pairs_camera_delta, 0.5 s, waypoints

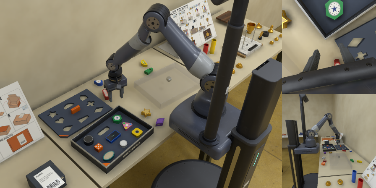R -131 18 1733, -2 76 65, -86 32 -40, 53. Base. Camera 1232, 2 -76 -65

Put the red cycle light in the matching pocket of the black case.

position x=-63 y=-46 z=+95 rotation rx=+0.0 ry=+7.6 rz=+6.5 | base forward=+0 left=+0 turn_left=+0.0
